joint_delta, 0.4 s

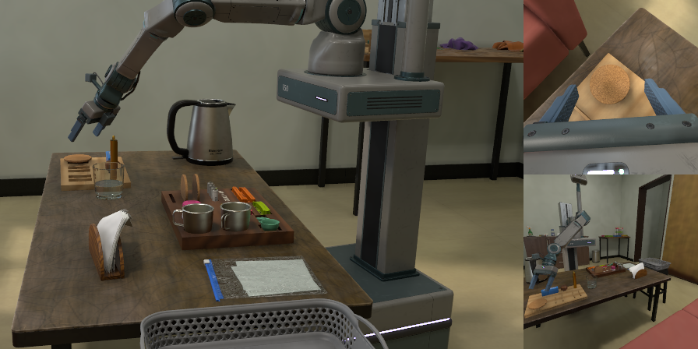R joints 4 85 -47 76 110 18 -52, 642 -419 103, 37 -49 -79, -80 -60 0, 92. Torso joints 441. Base. Camera 985 1555 512, -41 -88 -26, -91 41 4

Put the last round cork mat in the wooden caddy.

R501518499485519500493500 T501 B500500500
